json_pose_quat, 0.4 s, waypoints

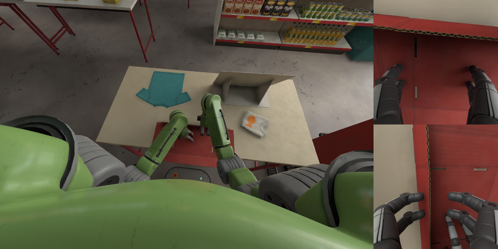R 411 -68 39, -13 0 -99, -99 -5 13, 41, tips 18 -28 131, 18 29 131, -18 29 131, -18 -29 130. L 348 74 15, 1 0 -100, 6 -100 0, 126, tips 19 74 147, 18 -74 147, -18 -75 146, -18 75 147. Base. Camera 90 7 777, 42 5 -91, 11 -99 0
{"right": {"position": [0.411, -0.068, 0.039], "rotation": [0.045, 0.722, -0.689, -0.047], "gripper": 0.041, "thumb": [0.018, -0.028, 0.131], "index": [0.018, 0.029, 0.131], "middle": [-0.018, 0.029, 0.131], "ring": [-0.018, -0.029, 0.130]}, "left": {"position": [0.348, 0.074, 0.015], "rotation": [0.001, 1.000, 0.031, 0.005], "gripper": 0.126, "thumb": [0.019, 0.074, 0.147], "index": [0.018, -0.074, 0.147], "middle": [-0.018, -0.075, 0.146], "ring": [-0.018, 0.075, 0.147]}, "base": [0.000, 0.000, 0.000]}

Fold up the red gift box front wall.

{"right": {"position": [0.404, -0.068, 0.032], "rotation": [0.045, 0.724, -0.687, -0.045], "thumb": [0.018, -0.029, 0.131], "ring": [-0.018, -0.024, 0.129]}, "left": {"position": [0.347, 0.075, 0.005], "rotation": [-0.001, 0.999, 0.033, -0.001], "gripper": 0.117, "thumb": [0.019, 0.071, 0.148], "index": [0.018, -0.070, 0.148], "middle": [-0.018, -0.069, 0.148], "ring": [-0.018, 0.072, 0.148]}, "base": [0.000, 0.000, 0.001]}
